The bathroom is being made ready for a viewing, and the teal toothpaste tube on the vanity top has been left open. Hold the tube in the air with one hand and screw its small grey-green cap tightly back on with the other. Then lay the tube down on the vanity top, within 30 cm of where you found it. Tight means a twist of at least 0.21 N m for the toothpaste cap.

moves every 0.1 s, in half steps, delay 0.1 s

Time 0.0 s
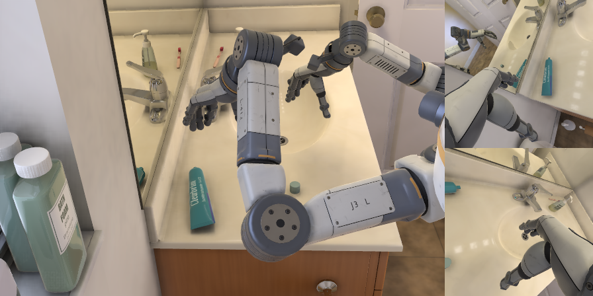C535 R545661533500600500435499576096t515488623i521606624m504606625r487607622l472604602e620645516 L495629451500600500566500425096t515512623i521394624m504394625r487393622l472396602e512620379

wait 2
Ri501500500r500489501l500498501
Ri502500500m501500500r500458494l502476507
Ri502500500m502500500r502437467l506446496
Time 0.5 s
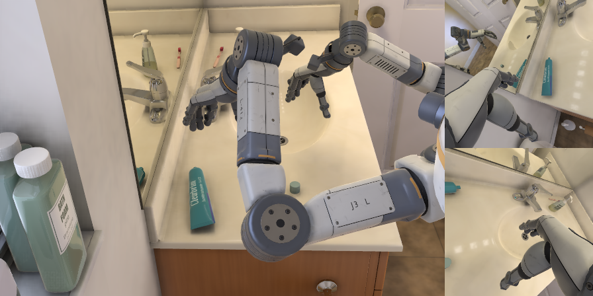C535 R545661533500600500435499576096t515488623i521606624m504606625r487606622l472604602e620645516 L495629451500600500566500425096t515512623i521394624m504394625r487393622l472396602e512620379

Rm502500500r503450448l507439468
Rl505462455
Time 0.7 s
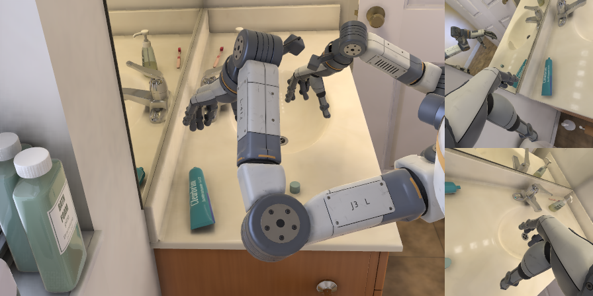C535 R545661533500600500435499576096t515488623i523605624m505606625r488562613l474576609e620645516 L495629451500600500566500425096t515512623i521394624m504394625r487393622l472396602e512620379

Rl501489465
Rl500500486
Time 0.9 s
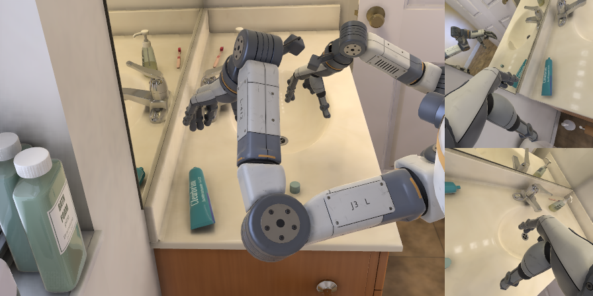C535 R545661533500600500435499576096t515488623i523606624m506606625r490540575l479538577e620645516 L495629451500600500566500425096t515512623i521394624m504394625r487393622l472396602e512620379

Rt500501500i501499500m500499500r500500495l500501494
R499504496t500512501i500485501m500488500
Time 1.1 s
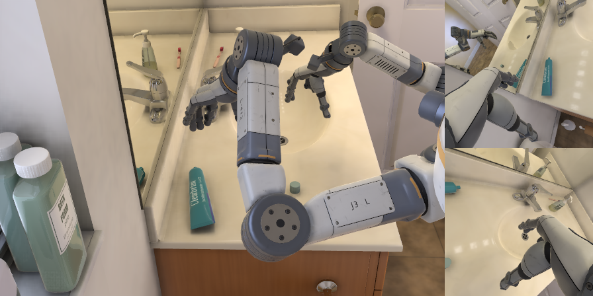C535 R545661533500600500435499576096t515488623i523606624m506606625r490540571l478538563e620645516 L495629451500600500566500425096t515512623i521394624m504394625r487393622l472396602e512620379

R498508491i500485501
R498508491t500513501i500489500m500488500
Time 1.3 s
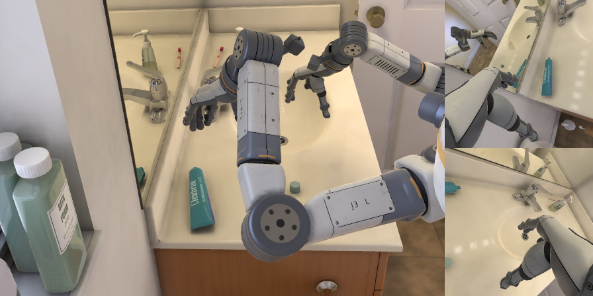C535 R544662532500600500435499576096t515491624i524601625m506603625r490540567l478539561e620646515 L495629451500600500566500425096t515512623i521394624m504394625r487393622l472396602e512620379

Rt500505500m500495500
R499500499t500504500m500495500
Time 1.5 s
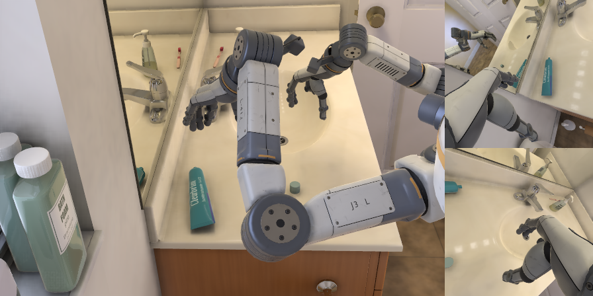C535 R544663531500600501435499576077t515500624i523591625m506594625r490540566l478539560e620646515 L495629451500600500566500425096t515512623i521394624m504394625r487393622l472396602e512620379

Rt500505500i500497500m500498500r500500499l500500499
Rt500502500i500498500 Lt500499500i500501500m500501500r500501500l500501500
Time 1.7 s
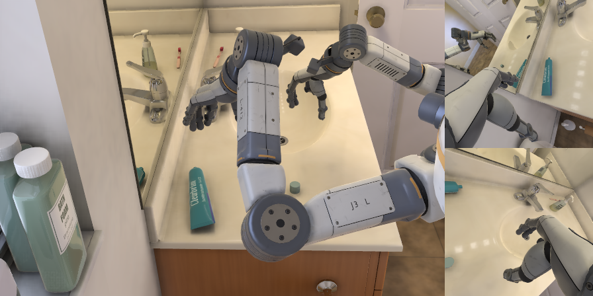C535 R544663531500600501435499576073t515503624i524590625m506592625r490540566l478539560e620646515 L495629451500600500566500425096t515512623i521394624m504394625r487393622l472396602e512620379

R500502497500496500500t500512500i500487500m500488500 L498506507500498500500t500489501i500512501m500512500r500512500l500509505
R497506494500490500500t500512500 L495514515501492499500t500488501i500514501r500512500l500508504
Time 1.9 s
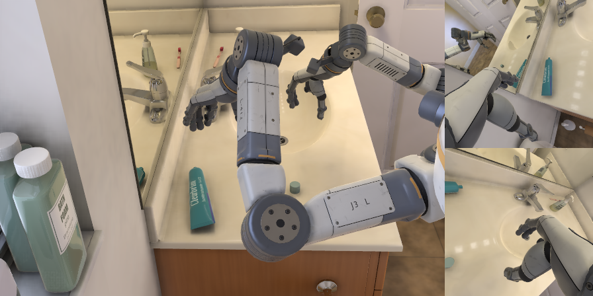C535 R544663531500600501434499576068t515506624i524587625m506590625r490540566l478539559e620646515 L495629452500600500566500425096t515511623i521396625m504395625r487394622l472397603e512620379

R493514487500478500500i500495500m500489500r500500501 L489530532504484496500t500486501i500513500m500512500r500512500
R492520480500466500500t500503500i500497500 L482546549506478495500t500495500i500501500m500501500r500507500l501506502
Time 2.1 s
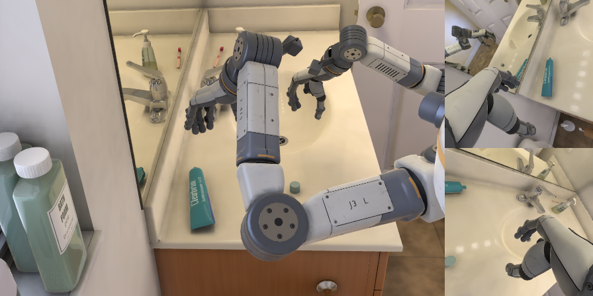C535 R544663531500600501432499573052t515513624i524579625m506581626r490540566l478539559e621647515 L494630453501600501568500427083t515503624i521405625m504403625r488403622l472402606e511621380

R491526473500458500500t500499500m500499500r500501500 L479558563507472496500t500489501i500505501m500503500r500507500l500505502
R490528468500454500500t500504499i500495499m500497499r500501498l501500499 L477566570509466495500t500496500i500504500m500505500r500505500
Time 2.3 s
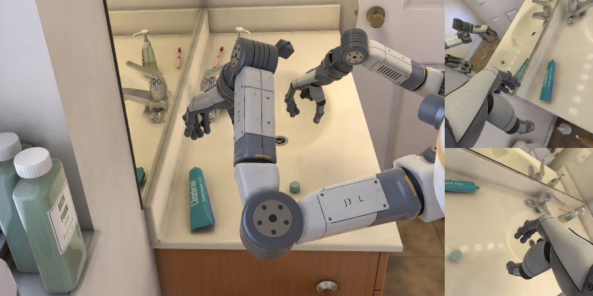C535 R543666528500600501421499561046t515517624i524577625m506577625r490540566l478539559e622648515 L492637460503600504576500435074t515497624i521408625m504406625r488409622l473409609e511623383

R489530467499450499500t500502500i500499500r500501500l501500500 L476570574509464495500t500497500i500504500m500505500
R487530468497450500500t500507499i500497500m500496499r500500499l500500499 L474570573509464495500i500502500m500505500
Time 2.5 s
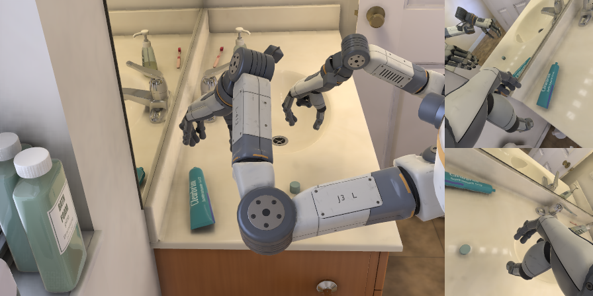C535 R541669524500600501411500545042t515518624i524575625m506576625r490541565l479539559e624649515 L489645468505600507584500445066t515492625i521413626m504410625r488412622l473411609e510627389

R490530468499450501500t500499501i500502501m500501501r500500501l500500501 L474572575510464493500t500490500i500504500
R489530467499450501500t500498500 L476572577512464495500t501478498i500510500m500505500
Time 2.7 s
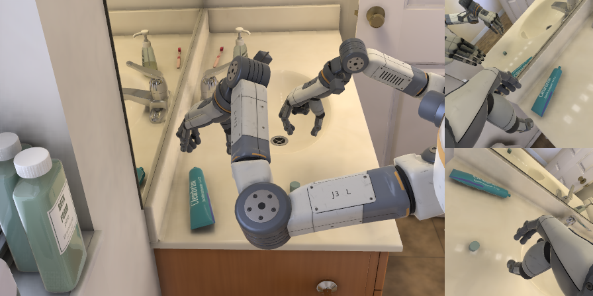C535 R540673520500600500404500528038t515521624i524574625m506574624r490540565l479539559e625650514 L486652476506599511590499457064t515492625i521414626m504412625r488413622l472411609e510630396

R489530467500448500500i500502500 L476572577510464496500t500496500i500502500m500502500
R489530467500448500500 L474570575509464495500t500510500i500496500m500499500
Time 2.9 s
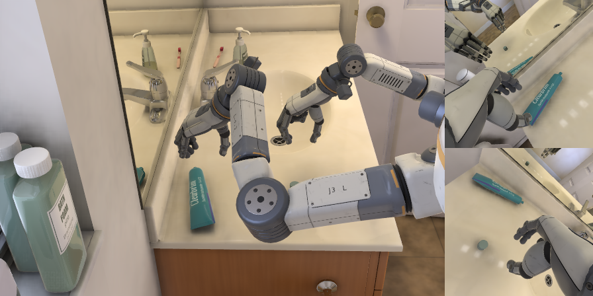C535 R539675518500600500401500514042t515519624i524576626m506575625r490540566l479539559e625651514 L484658482507599514594498466052t515483625i521418626m504414625r488413622l472411609e511634404

R489528467500450500500 L474570575509464495500m500498500
R489530467499450501500 L474572575510464496500
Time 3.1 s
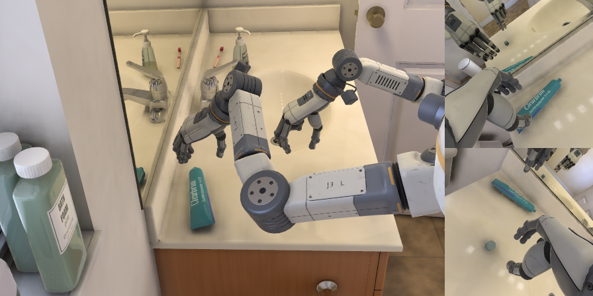C535 R538678514500600500400500494043t515518624i524576625m506576626r490541566l479539560e624652513 L481666491507598518598496479053t515484625i521417626m504415625r488413622l472411609e513637412

R489528470499452501500 L474568573510466496500
R490526471500456500500 L476560566509468495500
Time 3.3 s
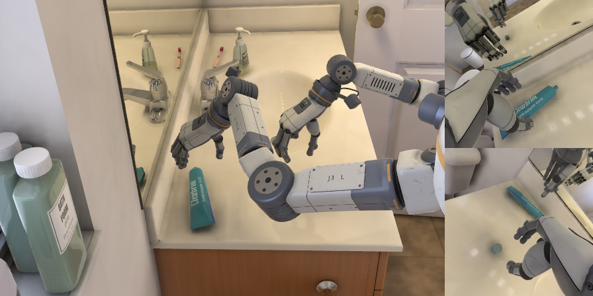C535 R536682510500600500404500471044t515518624i524576625m506576626r490541566l479539560e622652512 L478676501507597523600494496063t515492625i521414626m504414625r488413622l472411609e517640422

R491518478500464500500 L482546552507474496500
R495512486500476500500 L489530535504484499500
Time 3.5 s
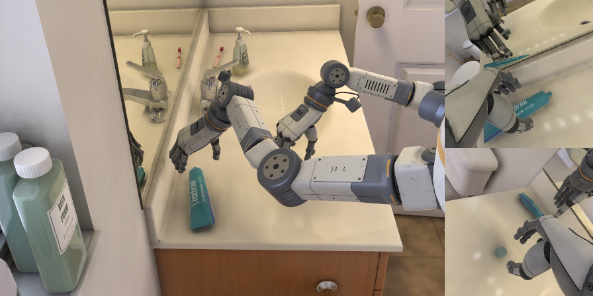C535 R535685507500600500410500456044t515518624i524576625m506576626r490541566l479539560e619652511 L476683508506596526599491507064t515493625i521414626m504414625r488413622l472411609e521640431

R498506491500486500500 L494516520503490500500
hold
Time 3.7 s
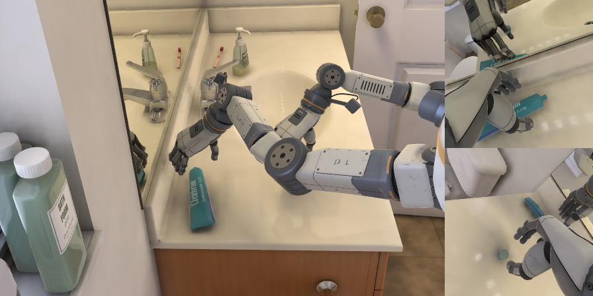C535 R534686505500600500414500449044t515518624i524576625m506576626r490541566l479539560e617651510 L475686511506596528599491512064t515493625i521414626m504414625r488413622l472411609e525639437

hold
R500500500
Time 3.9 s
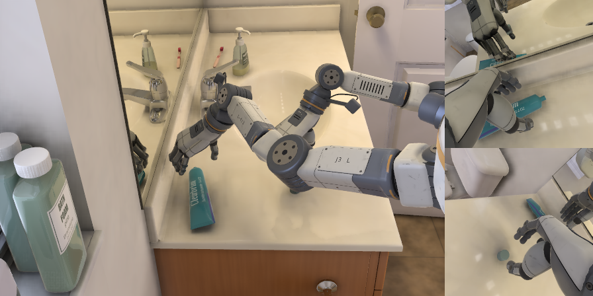C535 R534686505500600500415500448044t515518624i524576625m506576626r490541566l479539560e617651510 L474686511505596528599491513064t515493625i521414626m504414625r488413622l472411609e526638439

Rt500501500i500499500m500499499 Lt500499500m500501500r500501500
R500508500t500504500i500498500m500498499 L499508499t500496500i500501500r500504500l500504500
R501518499t500508499i500496500m500496499r500500498l500500498 L499518496499500499500t500485499i500506500m500504500
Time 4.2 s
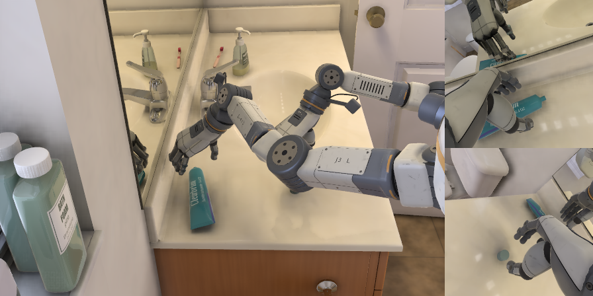C535 R534686505500600500414500448043t515518624i524576625m506576625r490541566l479539560e617651510 L474686511505596528599491513064t515493625i521414626m504414625r488413622l472411609e526638439

R501532499t500502500i500499500m500499500r499500500l501500500 L499532493497500497500t500496500i500501500m500501500
R501546499i500499500l500500501 L499546490496500496500t500486498i500508499m500506499r500505500l500503500
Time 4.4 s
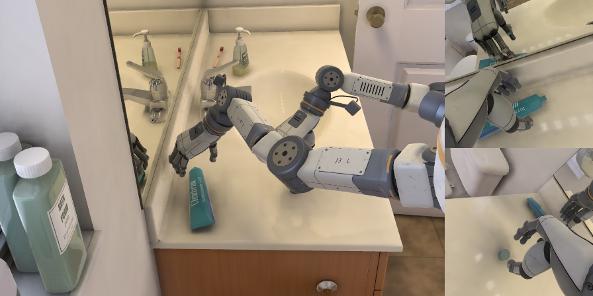C535 R535688505500600500414500448038t515521624i524574625m506574625r490541566l479539559e617652510 L474688511505596528599491513057t515488625i521416626m504415625r488416622l473415610e526639439

R501550499t500500501i500499500m500500501r500500501l500500501 L499552490496500496500t500502500i500504500m500505500r500504500l500504500
R500546500t500506500i500496500m500497500r500500499l500500499 L500548494t500495500i500503500m500502500
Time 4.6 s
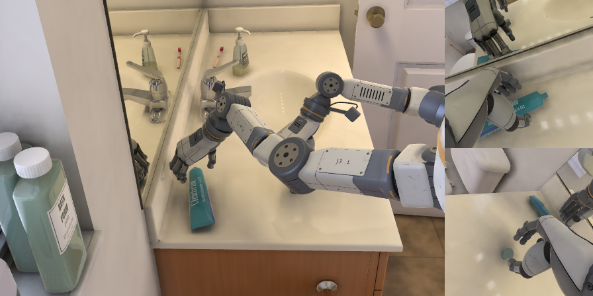C535 R535691505500600500414500448036t515522624i524573625m506573625r490540565l479539559e618654509 L474691510506596527599490513052t515484624i521417626m504416625r488417622l472415609e527640439

R500534500t500502500i500499500m500499500r501500500l501500500 L499536496499500499500t500506500m500502500
R500522500t500508498i500495499m500496499r500500498l500500499 L499522499t500504500m500501500
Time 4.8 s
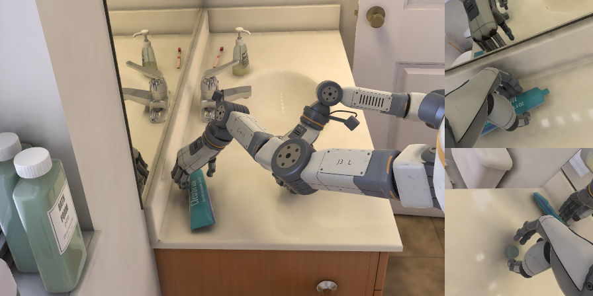C535 R535698505500600500414500448034t515523624i524572625m506573625r490540566l479539559e618656508 L474698509508596526598488513045t515481624i521421626m504420625r488420622l473419609e528641440

R500510500t500498500i500499500m500499500r500500501l500500501 L499510501
R500504500i500500501 L501504501
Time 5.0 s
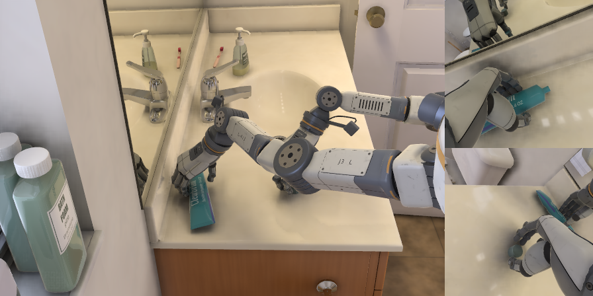C535 R535701505500600500414500448030t515526624i524571625m506571625r490540565l479539559e618656507 L474701508508596525598488513047t515483624i521421626m504421625r488420622l472419609e529641441

Ri500502501r500500501
Rt500499500i500499500 L500500500t500499500i500501500m500501500r500501500l500501500
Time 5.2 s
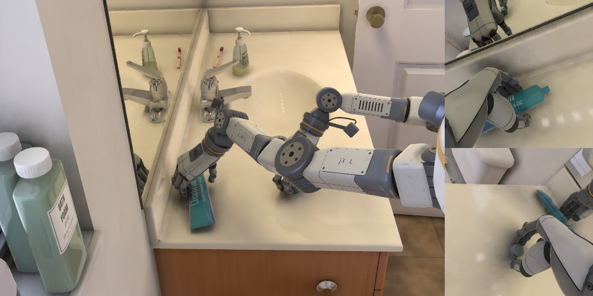C535 R535701505500600500414500448028t515526624i524569625m506570625r490540566l479539559e618657507 L474701509508596525598488513049t515485624i521421626m504421625r488420622l472419609e530641442

R500500500t500504500i500493499m500496500 Lt500495500i500505500m500505500r500505500l500504500
Ll500504500
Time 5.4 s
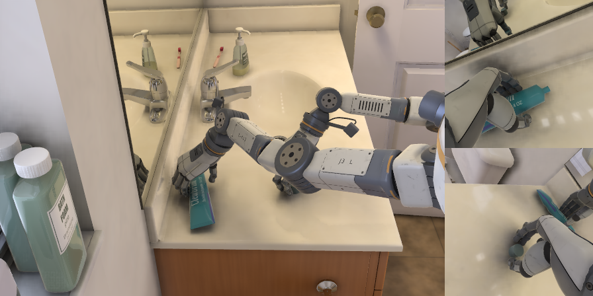C535 R535701505500600500414500448032t515524624i524570626m506570625r490540566l479539560e618657507 L474701509508596525598488513049t515485624i521421626m504421625r488420622l472419609e530641442

Ri500495500m500496500 Li500505500m500505500r500505500l500504500
Rt500503500i500496500m500496500 Lt500496500i500506500m500505500r500501500l500504500
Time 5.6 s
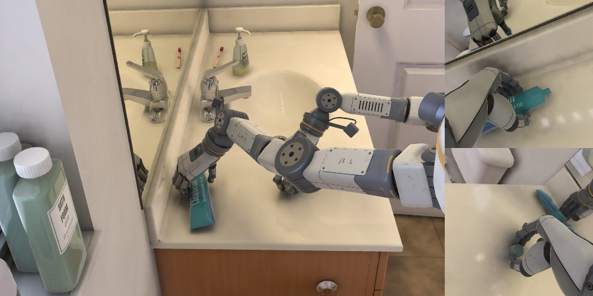C535 R535701505500600500414500448027t515526624i524566625m506568625r490540566l479539560e618657507 L474701509508596525598488513044t515482624i521424626m504424625r488423622l472421609e530641442

Rt500503500i500496500m500496500 Lt500501500i500506500m500499500l500504500
Rt500503500i500495500m500496500 Li500503500m500499500l500505500
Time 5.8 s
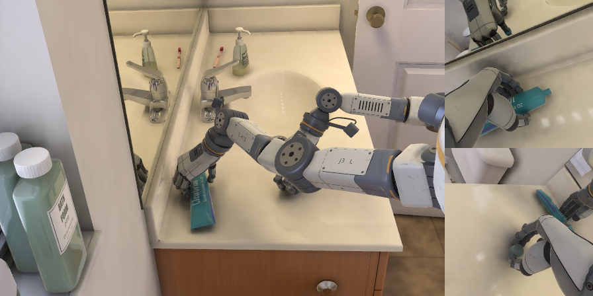C535 R535701505500600500414500448022t515528624i524564625m506566625r490540566l479539560e618657507 L474701509508596525598488513040t515482624i521427626m504426625r488424622l472424609e530641442

Rt500499500i500495500m500501500 Lt501486498i500506499m500504499r500502499l500505500
Rt500504499i500499499m500499499l500500499 Lt502471493i500512497m500509498r500504499l500501500
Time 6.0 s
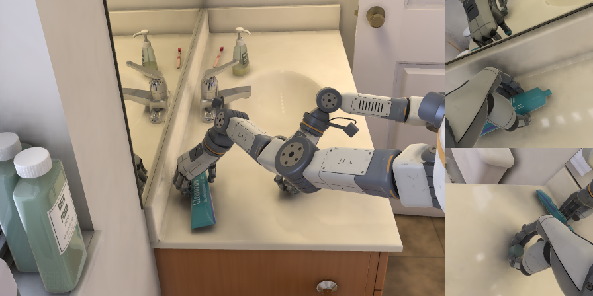C535 R535701505500600500414500448020t515528624i524561626m506564625r490540566l479539560e618657507 L474701509508596525598488513041t515483624i521429626m504425625r488425622l472427609e530641442

Rt501510497i499498498m500496498r500500497l500500498 Lt503462488i499517495m500510497r500505499l501501500
Rt501512497l501500497 Lt503465488i499518494l501502500
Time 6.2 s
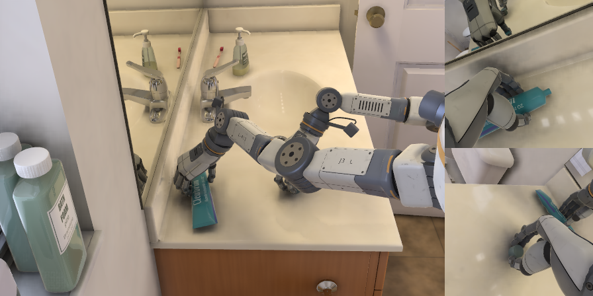C535 R535701505500600500414500448020t515527624i524560626m506564625r490540566l478539560e618657507 L474701509508596525598488513037t516481624i521430626m504427625r488426621l472428609e530641442

Rt501508498r500500497l501501497 Lt503464488i499520494m500511497
Rt500508498i499496499r500500497 Lt502465488l500501500
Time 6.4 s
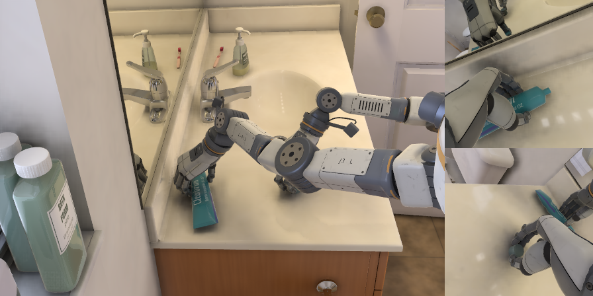C535 R535701505500600500414500448018t515529624i524561625m506564625r490540565l478539558e618657507 L474701509508596525598488513036t516479624i521430626m504427625r487426621l472427609e530641442

Rm500495498r500500497l501501498 Ll500502500
Rt500509498i499495499r500500497l500500498
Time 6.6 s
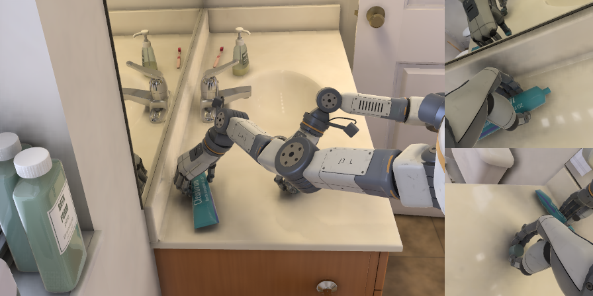C535 R535701505500600500414500448018t516530624i524561625m506564625r490540562l479540556e618657507 L474701509508596525598488513036t516479624i520430626m504428625r487427621l472428609e530641442

Rr500500497l500500498
R500494500l500500498 L500494500
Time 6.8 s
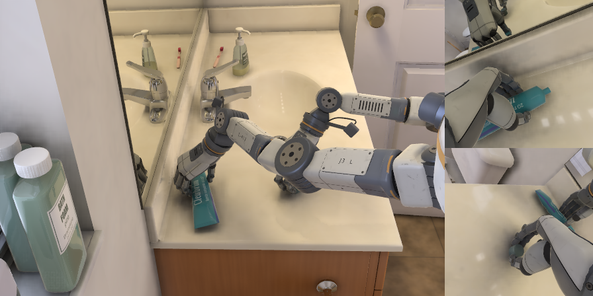C535 R535701505500600500414500448018t515530624i523561625m506564625r490540561l479540555e618657507 L474701509508596525598488513036t516479624i520430626m504428625r487427621l472428610e530641442

R500482500t501510498r500501497l500501498 L500484500
R504466502500498503500t501510497l500501498 L506466497501502499500
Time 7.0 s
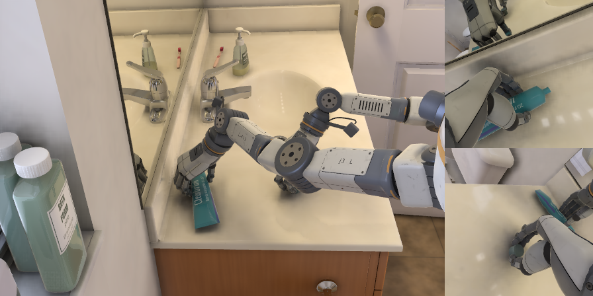C535 R535701505500600500414500448018t515530624i523561625m506564625r490540559l479540554e618657507 L474701509508596525598488513035t516479624i520430626m504428625r487427621l472428610e530641442

R508450503497494508500m500495498 L516448496502508496500e469496466
R518440508492486515500t501511497m500494498r499501499l500501499 L534444493502516490500t501465488r500504500l500502500e465496456
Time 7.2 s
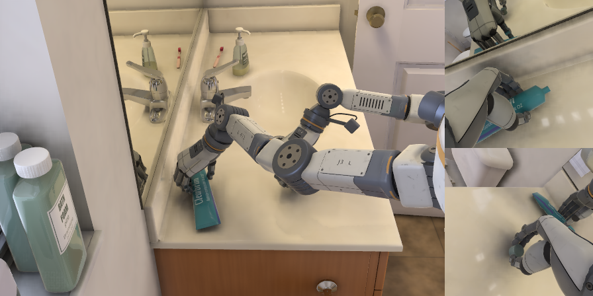C535 R535697505499600500415499448018t515530624i523561625m506564625r490541557l478541552e618656508 L475698509509596526598488512035t516479624i520429626m504428625r487427621l472429609e528641439

R531434513485476525500i499495498l500501499 L556446490504526483500
R543438515480464535500i499494498r500501499 L576454485505536476500
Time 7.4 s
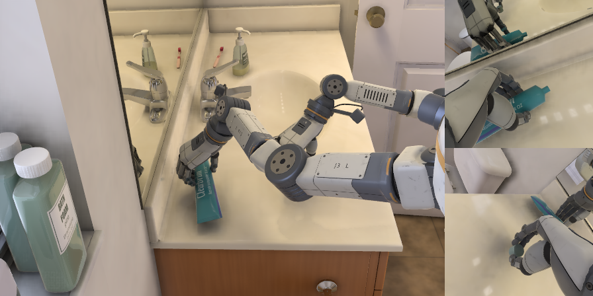C535 R537691506494600497417493444017t515530624i523561625m506564625r490541557l478541552e621655510 L478691508513596526599485507035t516479624i520429626m504428625r487427621l472430609e524641435

R553442519475456544500t501512497r500502499 L590460483505544473500
R557444524477454551500 L597464481505548471500t501465488r501505499l500502500
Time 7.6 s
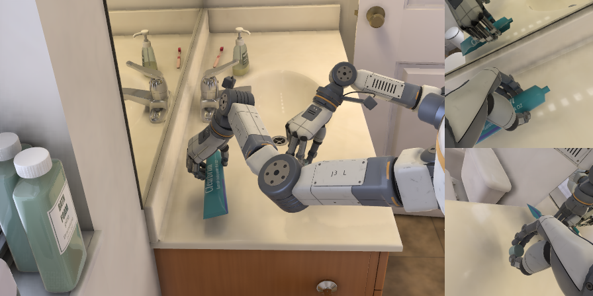C535 R539685507486599491424483438017t515530624i523561625m506564625r490542556l478542551e626655512 L484687507521594526598479498035t516479624i520429626m504428625r487427622l472430610e521642428

R558446525479456557500 L600466482504550469500
R560446524482458560500 L601466483507550469500
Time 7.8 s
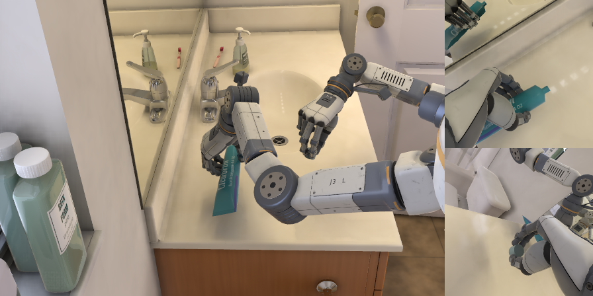C535 R546677509467592477444461426017t516530624i523560625m506564625r490543556l478542551e630656512 L497682505537590523592468477035t516479624i520429626m504428625r487427622l472431610e519644423

R559448522488460560500 L600466484507548469500
R556450522490464563500 L600466484505548471500t500465488l501502499
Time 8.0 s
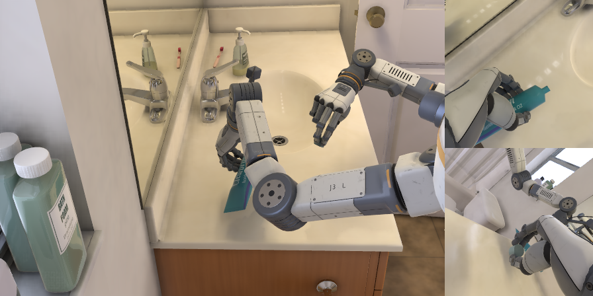C535 R551672511455583468462449423017t516530624i523561625m506564625r490543556l478542551e632657513 L506679503548586518585461464035t516479624i520429626m504428625r488427622l472431610e519645420

R554450521492466565500 L603466484505550471500
R545458516493472558500e498486510 L598468486505548471500
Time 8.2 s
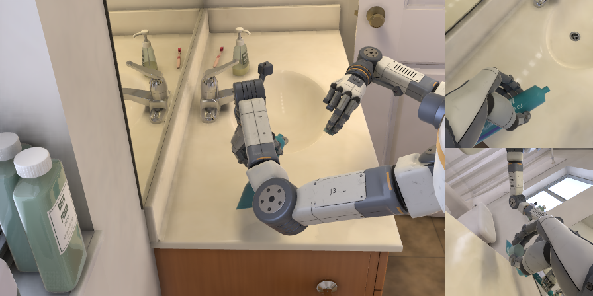C535 R558664513440566455492439421017t516530624i523561625m506564625r490543556l478542551e633657513 L520674501561578509569452445035t516479624i520429626m504428625r488427622l472431609e519646419

R531470510495480548500e500484511 L587470488505542473500e505502512
R514484501497486532500e496490504 L568476492505532479500l499500500
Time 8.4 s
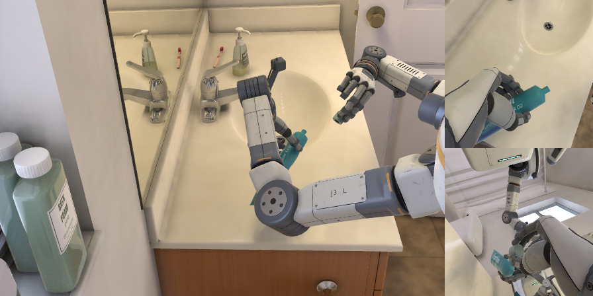C535 R562660515433553449510438422017t516530624i523561625m506564625r490543556l478542551e633655514 L529671499568573501557448436035t515479624i520430626m504428625r488427622l473432609e520648420

R496496490499492517500 L547482495503522486500
R485504484501496507500 L527490497500514492500
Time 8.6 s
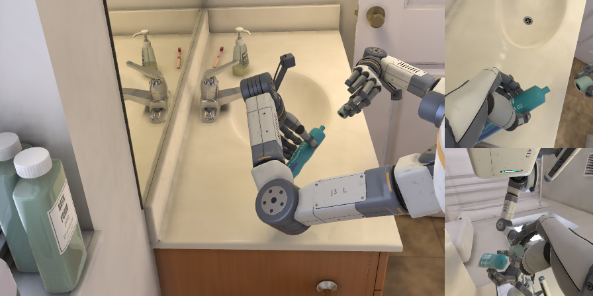C535 R565656515428540443527440424017t516530624i523561625m506564625r490543556l478542551e633654515 L539667497575566491540445426035t515479624i520430626m504428625r488427622l473431609e520648421

R482510484
R485510487
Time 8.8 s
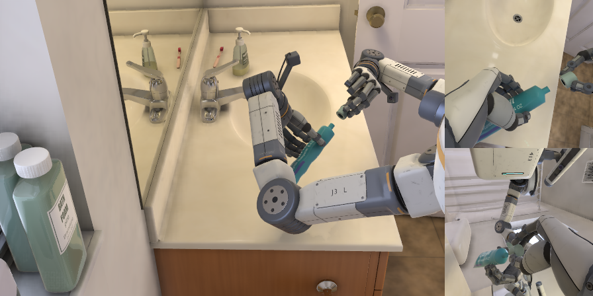C535 R563656513428538442530442425017t516530624i523561625m506564625r490543556l478542551e631655514 L543666497576563487533444424035t515479624i520430626m504428625r488427622l472431609e521648422

R489506491
R493502495
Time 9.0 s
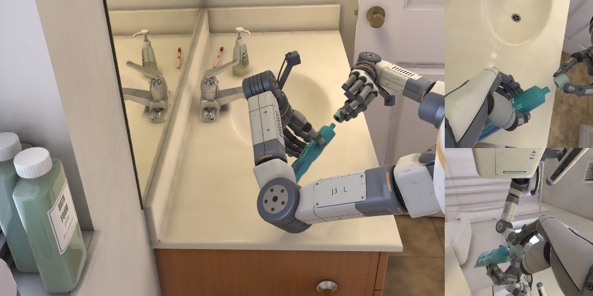C535 R562657512428538442530442425017t516530624i523561625m506564625r490543556l478542551e630655513 L543666497577563487533444424035t515479624i520430625m504428625r488427622l472431609e521648422

R497502497
hold
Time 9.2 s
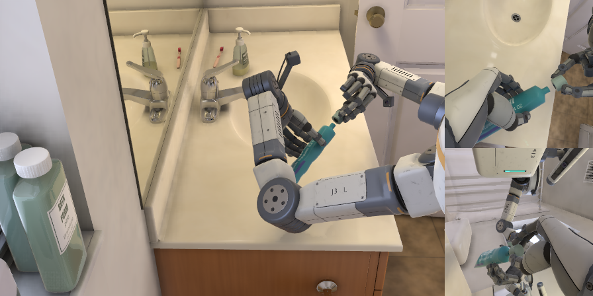C535 R561658511428538442530442425017t516530624i523561625m506564625r490543556l478542551e630655513 L543666497577563487533444424035t515479624i520430626m504428625r488427622l472431609e521648422

hold
hold
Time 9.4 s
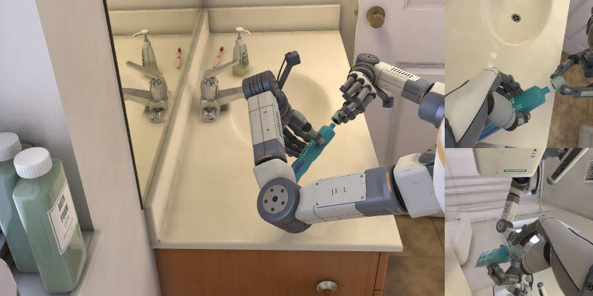C535 R561658511428538442530442425017t516530624i523561625m506564625r490543556l478542551e630656513 L543666497577563487533444424035t515479624i520430626m504428625r488427622l472431609e521648422

R499500501500496497500
R497500500500494494500
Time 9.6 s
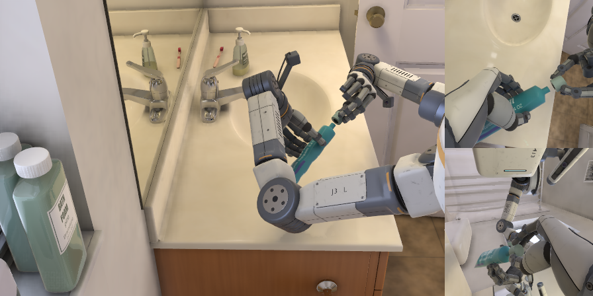C535 R561658511428538442530441425017t516530624i523561625m506564625r490543556l478542551e630656513 L543666497577563487533444424035t515479624i520430626m504428625r488427622l472431609e521648422

R493500498502490493500t500512497m500493498
R493500498502488490500
